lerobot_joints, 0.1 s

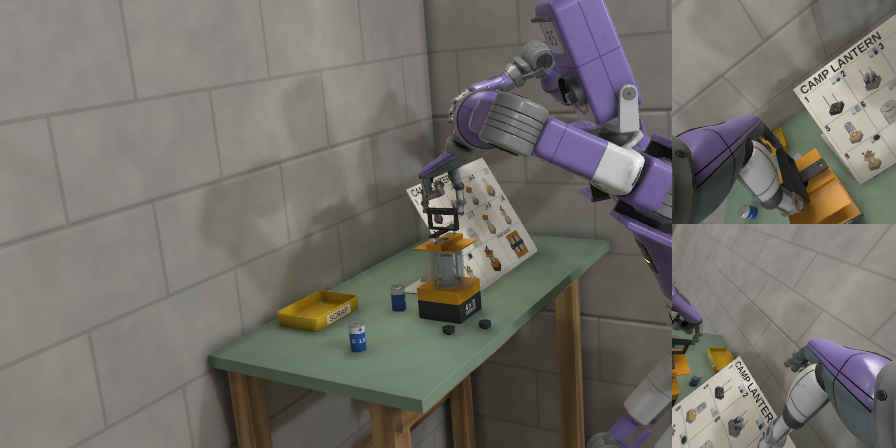R joints 112 117 -31 128 -72 73 -158, 321 -382 391, 34 0 -94, 94 0 34, 96, tips 15 -12 123, 21 106 124, 4 106 125, -13 107 122. L joints 149 14 -96 109 84 -65 66, 441 -118 247, 0 0 -100, -82 57 0, 47, tips 15 -5 124, 15 -90 126, 6 -44 65, -10 -41 57. Torso joints 390. Base. Camera 592 1596 643, 5 -97 -23, -99 -3 -11
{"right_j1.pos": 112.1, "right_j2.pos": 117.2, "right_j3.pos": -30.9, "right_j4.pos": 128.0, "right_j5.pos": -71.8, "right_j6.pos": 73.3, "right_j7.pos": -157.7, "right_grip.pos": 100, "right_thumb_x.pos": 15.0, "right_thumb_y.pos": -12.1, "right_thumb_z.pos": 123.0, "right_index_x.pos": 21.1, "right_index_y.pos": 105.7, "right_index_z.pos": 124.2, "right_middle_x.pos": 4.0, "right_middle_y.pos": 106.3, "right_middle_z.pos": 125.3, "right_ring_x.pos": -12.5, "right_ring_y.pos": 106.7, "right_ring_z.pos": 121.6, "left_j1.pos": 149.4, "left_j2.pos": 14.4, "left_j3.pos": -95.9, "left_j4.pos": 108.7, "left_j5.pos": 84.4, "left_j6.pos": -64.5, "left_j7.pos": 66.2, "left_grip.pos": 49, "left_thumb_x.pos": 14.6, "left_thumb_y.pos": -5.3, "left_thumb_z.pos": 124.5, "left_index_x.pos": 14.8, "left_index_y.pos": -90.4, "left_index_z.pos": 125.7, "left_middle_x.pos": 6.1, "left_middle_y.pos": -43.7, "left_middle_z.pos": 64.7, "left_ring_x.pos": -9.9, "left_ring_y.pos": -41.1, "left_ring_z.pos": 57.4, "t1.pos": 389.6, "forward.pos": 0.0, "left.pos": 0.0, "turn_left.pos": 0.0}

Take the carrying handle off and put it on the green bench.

{"right_j1.pos": 112.1, "right_j2.pos": 117.2, "right_j3.pos": -30.9, "right_j4.pos": 128.0, "right_j5.pos": -71.8, "right_j6.pos": 73.3, "right_j7.pos": -157.7, "right_grip.pos": 100, "right_thumb_x.pos": 14.9, "right_thumb_y.pos": -12.0, "right_thumb_z.pos": 123.1, "right_index_x.pos": 21.1, "right_index_y.pos": 105.6, "right_index_z.pos": 124.3, "right_middle_x.pos": 3.9, "right_middle_y.pos": 106.3, "right_middle_z.pos": 125.3, "right_ring_x.pos": -12.6, "right_ring_y.pos": 106.7, "right_ring_z.pos": 121.6, "left_j1.pos": 152.1, "left_j2.pos": 14.7, "left_j3.pos": -92.1, "left_j4.pos": 107.2, "left_j5.pos": 89.2, "left_j6.pos": -67.9, "left_j7.pos": 63.7, "left_grip.pos": 33, "left_thumb_x.pos": 15.4, "left_thumb_y.pos": -27.0, "left_thumb_z.pos": 123.4, "left_index_x.pos": 16.1, "left_index_y.pos": -68.9, "left_index_z.pos": 125.2, "left_middle_x.pos": 6.1, "left_middle_y.pos": -44.7, "left_middle_z.pos": 63.2, "left_ring_x.pos": -9.9, "left_ring_y.pos": -41.5, "left_ring_z.pos": 56.7, "t1.pos": 389.6, "forward.pos": -0.1, "left.pos": 0.1, "turn_left.pos": 0.0}
